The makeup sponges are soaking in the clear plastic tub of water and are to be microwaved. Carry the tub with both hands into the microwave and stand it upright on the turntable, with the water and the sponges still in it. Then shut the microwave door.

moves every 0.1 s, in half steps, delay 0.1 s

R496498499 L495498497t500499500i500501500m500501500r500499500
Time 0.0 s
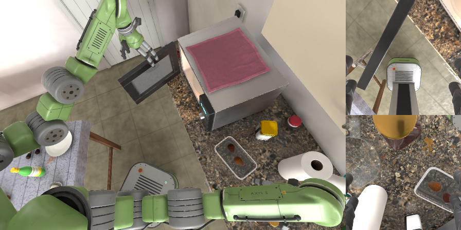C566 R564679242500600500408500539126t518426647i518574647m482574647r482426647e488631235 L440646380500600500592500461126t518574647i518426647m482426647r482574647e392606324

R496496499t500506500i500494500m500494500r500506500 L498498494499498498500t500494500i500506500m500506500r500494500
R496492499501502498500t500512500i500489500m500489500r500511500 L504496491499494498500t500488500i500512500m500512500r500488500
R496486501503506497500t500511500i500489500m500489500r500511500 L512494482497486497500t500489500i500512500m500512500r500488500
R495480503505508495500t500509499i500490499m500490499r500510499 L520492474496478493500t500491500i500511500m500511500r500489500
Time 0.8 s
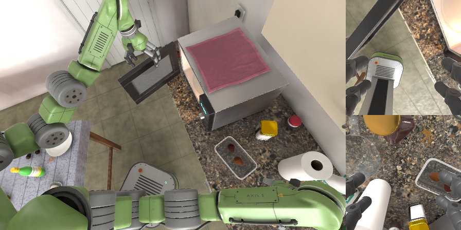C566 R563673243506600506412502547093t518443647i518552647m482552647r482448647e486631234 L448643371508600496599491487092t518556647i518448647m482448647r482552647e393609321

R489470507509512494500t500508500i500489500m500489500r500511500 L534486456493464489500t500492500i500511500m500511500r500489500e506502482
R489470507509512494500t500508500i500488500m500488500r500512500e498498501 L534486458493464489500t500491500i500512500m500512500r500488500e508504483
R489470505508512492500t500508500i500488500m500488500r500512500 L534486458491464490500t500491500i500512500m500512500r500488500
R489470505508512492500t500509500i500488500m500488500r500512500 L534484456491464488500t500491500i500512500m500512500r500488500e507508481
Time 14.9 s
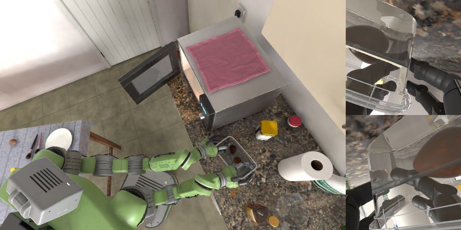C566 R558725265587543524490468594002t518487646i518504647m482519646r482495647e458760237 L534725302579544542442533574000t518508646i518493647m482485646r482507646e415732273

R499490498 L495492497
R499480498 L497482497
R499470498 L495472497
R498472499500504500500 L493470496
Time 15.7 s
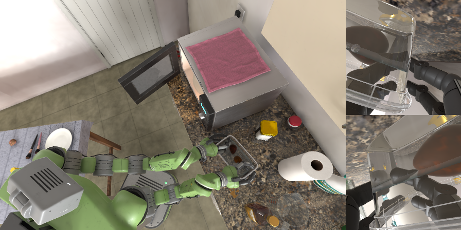C566 R557721265587543525489468594002t518486646i518504647m482519645r482495647e461757238 L534721302579545542442532575000t518508646i518493647m482485646r482507646e416730273

hold
R499494498
hold
hold
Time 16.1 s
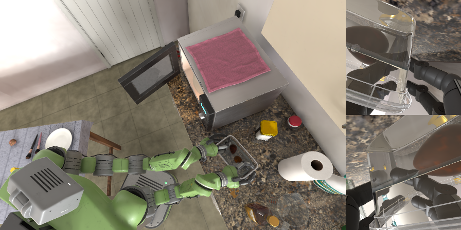C566 R558721265587543525489468594002t518486646i518504647m482519645r482495647e461757238 L534721302579545542442532575000t518508646i518493647m482485646r482507646e416730273

R496492499 L491490496
R489488499 L484486496501498498500
R482480501501502502500 L474478497
R476472502501500502500 L464472497502496499500
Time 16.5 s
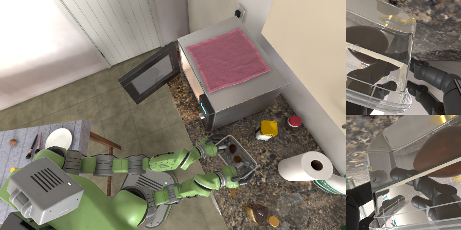C566 R556720265587543525489468594002t518486646i518504647m482519645r482495647e461757238 L532720302578545543441533574000t518508646i518493647m482485646r482507646e416730272

R466464503500498500500 L454462498502494499500
R458456505500496500500 L444456498501492498500
R449448509501496502500 L434446501503492497500
R442444513501496502500 L426442503502490499500
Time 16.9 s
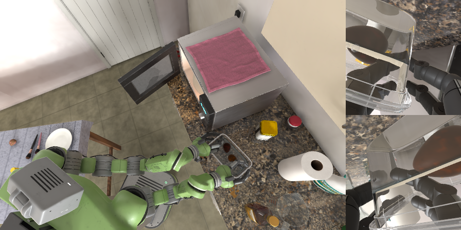C566 R547712267585543531483468593002t518486646i518504647m482518645r482494647e462754238 L521712303576544547437532571000t518508646i518493647m482485646r482507646e413732271

R437442519501494502500 L419442507502488499500
R436442523499494502500 L418442511501490498500
R437444529498494501500 L422446519501490498500
R439450535500496500500 L424450526502490499500
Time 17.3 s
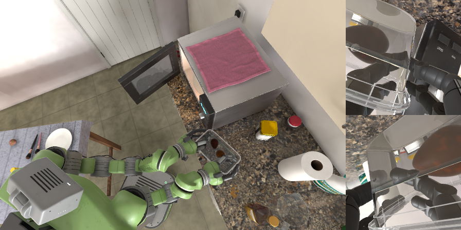C566 R535701271583543536476468592002t518486646i518504647m482518645r482494647e462748240 L506702305573544553432533566000t518508646i518493647m482485646r482507646e411733271

R440456545501496502500 L429454536502492499500
R441460551501498502500 L431460543502494499500
R444466554501500502500 L434468547502494499500
R446474554499500502500 L439474549
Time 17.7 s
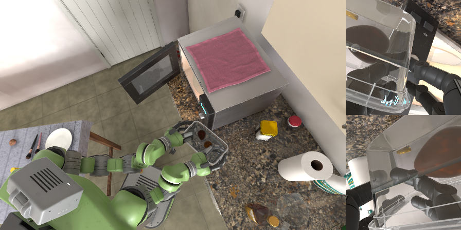C566 R520692283580543541471468590002t518486646i518504647m482518645r482494647e456740247 L490692315569544557428532562000t518508646i518493647m482485646r482507646e408731275

R445480552 L441480549502498499500
R445484552500502500500 L440484547502498499500
R445488550 L438488547502498499500
R443492550501502502500 L438492547
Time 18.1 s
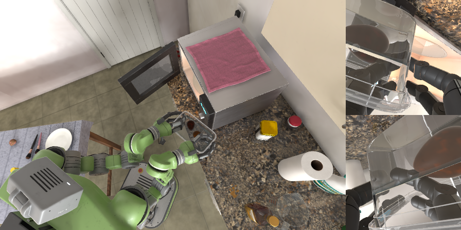C566 R510690293580543543469468590002t518486646i518504647m482518645r482494647e451737251 L479690325568544558427532560000t518508646i518493647m482485646r482507646e405731281

R442494555 L438494554502498499500
R442498563 L437500560
R444504571 L439504568
R448508578499502502500 L443506575501498498500
